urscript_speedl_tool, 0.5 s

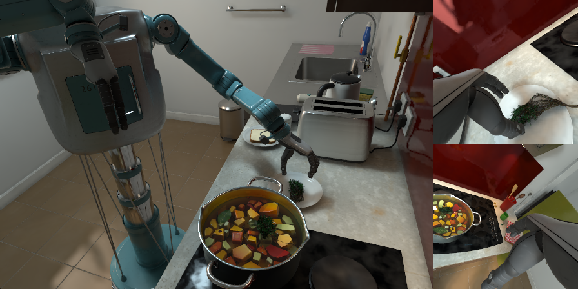R -220 257 525, 0 100 0, 42 0 -91, 96, tips 15 -12 123, 21 106 124, 4 106 125. L 223 617 743, -1 99 -14, -98 2 20, 66, tips 15 -6 125, 21 -87 126, 4 -88 125. Camera 694, -4 55 83, 100 7 0

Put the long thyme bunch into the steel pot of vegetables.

speedl(in_tool([0.000, 0.000, 0.000, 0.00, 0.00, 0.00]), a=5) # right
rq_move(0) # right
set_thumb([0.000, 0.000, 0.000]) # right
set_index([0.000, 0.000, 0.000]) # right
set_middle([0.000, 0.000, 0.000]) # right
speedl(in_tool([-0.004, 0.001, 0.020, 0.00, 0.00, 0.00]), a=5) # left
rq_move(92) # left
set_thumb([0.000, -0.009, 0.000]) # left
set_index([0.000, 0.004, 0.000]) # left
set_middle([0.000, 0.008, 0.000]) # left
